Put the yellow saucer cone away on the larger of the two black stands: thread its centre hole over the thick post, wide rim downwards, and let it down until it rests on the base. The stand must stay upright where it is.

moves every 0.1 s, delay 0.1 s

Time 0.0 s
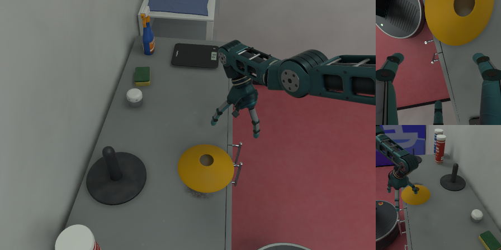C550 R544692418500600500437500578148t500416653i573542653m427542653e566609380

hold
R496500500500498501500t500501500i499500500m501500500
R490500501501496503500
R483499499501493505500i498499501m502499501
R477499497500489507500t500507502i491495503m509495503
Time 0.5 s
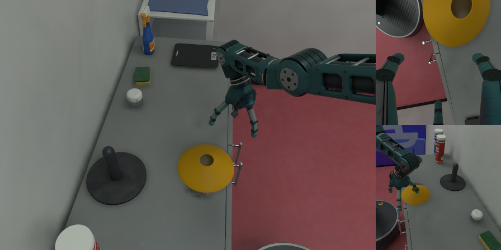C550 R540691418496600501432497574148t500417653i572541653m428541653e564608379

R473500495500487509500t500503500i498499500m502499500
R470501495502487510500t500504501i496497501m504497501
R470502494503486511500t500510502i487492503m513492503
R472502494503486512500t500502499i499499498m501499498
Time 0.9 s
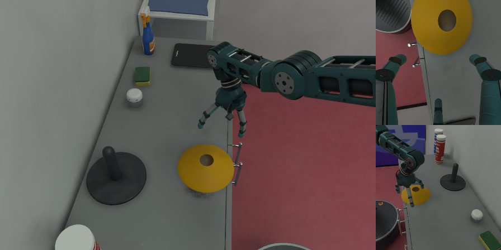C550 R528692416483599500421486560139t500422654i567539654m433539654e561608378

R474503492504487512500t500501498
R476503490505487512500t500499498i504502497m496502497
R478502486506487512500t500503500i499499499m501499499
R479501483507488511500t500504501i495497501m505497501
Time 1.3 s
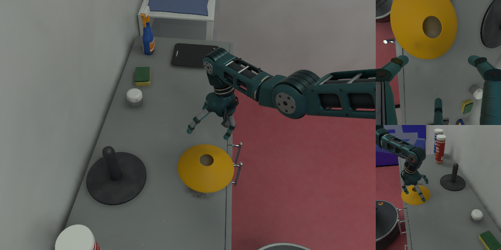C550 R515693411464593502415466539131t500426653i564537653m436537653e563619368

R482501478507488511500t500513501i484491502m516491502
R485500474508488511500t500502500i499499500m501499500
R489499470508489511500t500500499i499499499m501499499
R493498468508491510500t500498499
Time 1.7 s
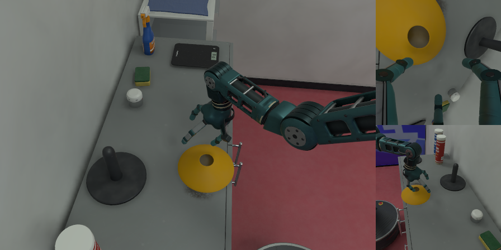C550 R508692400449586504416449519117t500432653i557533654m443533654e570631354

R495499472506493507500t500502499i499499499m501499499
R497500478504495505500t500504500i495497500m505497500
R498501487502497503500t500510500i488493500m512493500
R499501495t500501500i499500500m501500500
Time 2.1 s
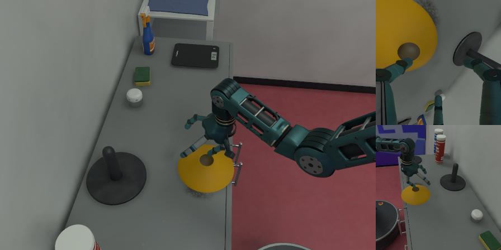C550 R506692390442581506419442509106t500436653i552530653m448530653e575638345

R500500500i504502500m496502500
R501500500500500500500
hold
R500500500
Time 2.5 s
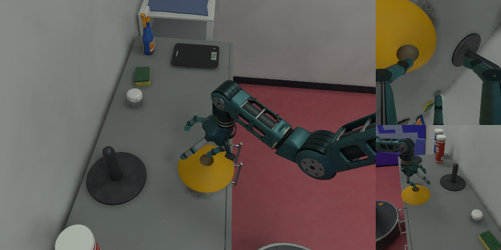C550 R506692390442581506419441508112t500435653i555532653m445532653e576638345

R499505500
R497512501
R496517501
R496519501
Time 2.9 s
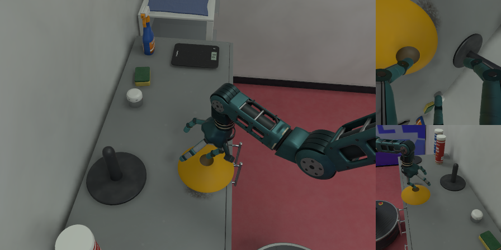C550 R505697390442581506419442508113t500435653i556532653m444532653e575637345

R501517500
R509512499
R516507498
R519502498
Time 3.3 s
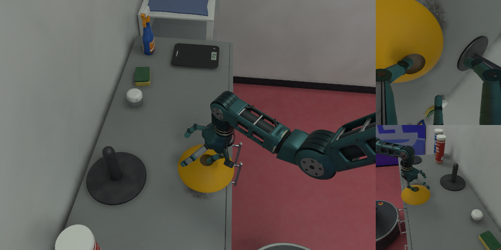C550 R508702390442581506419441508113t500435653i556532653m444532653e577638344

R519500498
R516500498t500502500
R513495499500500502500i499499500m501499500
R510488499501500504500t500502500i501500500m499500500
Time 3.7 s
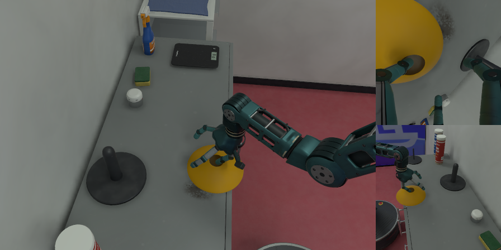C550 R516701389441580506420441508112t500437653i556532653m444532653e583641341

R512484499501500506500t500503500i497498500m503498500
R517484498501500509500t500504500
R524489497501500512500
R528498497501500514500t500503500i496498500m504498500
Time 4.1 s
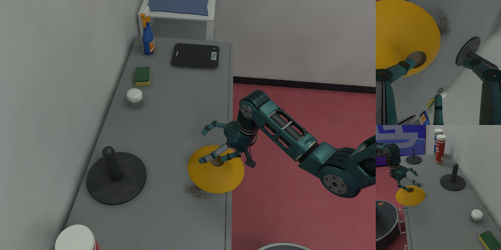C550 R523695388431572507428431507105t500440653i553531653m447531653e592644334

R531504497501500515500t500507500i492495500m508495500
R532507497502500515500t500501500i495497500m505497500
R531509497502500515500t500509500i486492499m514492499
R531509497502500515500t500499500i498499500m502499500
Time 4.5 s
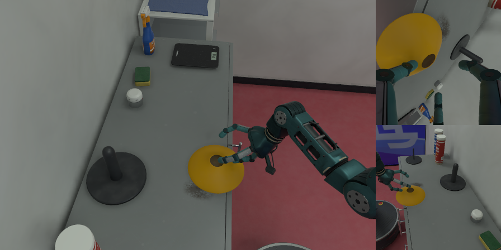C550 R536697387416554508446416505090t500445653i545526653m455526653e602646323

R531510497502500514500t500505500i496498500m504498500
R530511497501500514500t500505500i496498500m504498500
R528510497501500513500t500511500i496497500m504497500
R525510497501500512500t500511500i495497500m505497500
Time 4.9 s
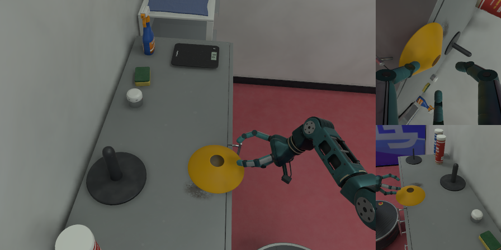C550 R548700386408537509463407504079t500451653i540523653m460523653e604646318

R518508498501500509500t500512500i492496500m508496500
R513505499501501506500t500512500i489494500m511494500
R507503499501501504500t500512500i489494500m511494500
R503501499t500506500i495497500m505497500
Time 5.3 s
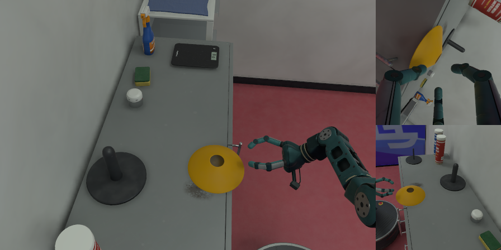C550 R555703385403524510476403502051t500468653i530517653m470517653e604646319

Rt500504500i495497500m505497500
Rt500506498i492495497m508495497
Rt500501500i499499500m501499500
R499503500i499500500m501500500
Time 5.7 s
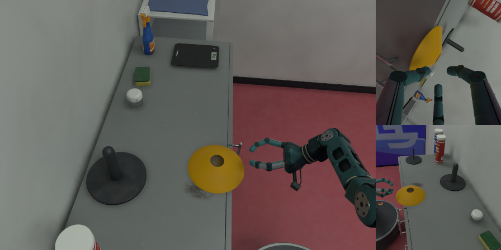C550 R555703385403524510476403502037t500474652i523513652m477513652e604646319

R499510500e500509501
R500517500e500518501
R500523500e500522501
R500525500e500521502
